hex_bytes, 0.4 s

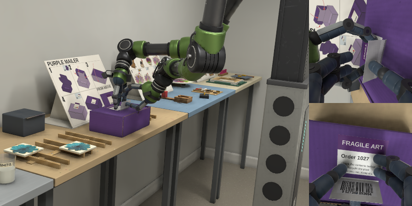R -128 390 1721, -3 100 1, 24 0 97, 40, tips 0 -30 146, 12 28 147, -12 28 147. L -91 361 1701, -84 37 40, 34 93 -16, 24, tips 0 21 145, 12 -20 146, -12 -20 147. Base. Camera 491, 1 21 98, 100 -6 0

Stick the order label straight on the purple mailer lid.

800800800800800800AAC8008008008008008008008008007FA7C9881800800800E4E80081A80F800800800800800800800800800
